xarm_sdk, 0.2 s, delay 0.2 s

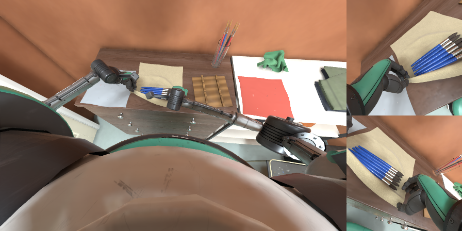R 376 47 178, -1 0 -100, 100 0 -1, 40, tips 15 19 124, 21 74 125, 4 75 125, -12 75 122, -27 77 109. L 403 284 195, -16 -1 -99, -99 -4 16, 0, tips 16 -42 123, 24 -54 125, 6 -53 124, -10 -43 56, -22 -42 51. Base. Head 9 66. Camera 72 9 720, 38 6 -92, 15 -99 0
right.set_servo_cartesian([376.0, 47.1, 178.3, -179.6, 0.2, 90.0])
right.set_gripper_position(355)
right.move_thumb(15.1, 19.4, 124.4)
right.move_index(20.9, 74.4, 125.5)
right.move_middle(4.1, 74.6, 125.4)
right.move_ring(-12.5, 75.0, 121.7)
right.move_little(-27.5, 76.8, 109.3)
left.set_servo_cartesian([402.9, 284.4, 195.3, 171.0, -0.1, -87.9])
left.set_gripper_position(0)
left.move_thumb(16.2, -42.4, 122.9)
left.move_index(24.2, -53.9, 125.0)
left.move_middle(6.5, -52.6, 124.2)
left.move_ring(-9.8, -43.3, 56.2)
left.move_little(-22.0, -42.2, 50.7)
base.move(0.0, 0.0, 0.0)
head.move(8.6, 65.8)

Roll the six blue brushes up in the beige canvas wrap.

right.set_servo_cartesian([377.3, 47.5, 171.6, -179.5, -0.3, 90.0])
right.move_thumb(15.3, 19.4, 124.4)
right.move_index(20.9, 74.6, 125.4)
right.move_middle(4.1, 74.7, 125.1)
right.move_ring(-12.5, 74.8, 121.7)
right.move_little(-27.3, 76.5, 109.3)
left.set_gripper_position(1)
left.move_thumb(17.0, -57.5, 116.6)
left.move_index(22.0, -45.5, 121.7)
left.move_middle(6.0, -46.8, 120.9)
left.move_ring(-9.9, -43.5, 56.1)
left.move_little(-21.7, -42.2, 50.6)
head.move(8.5, 65.7)
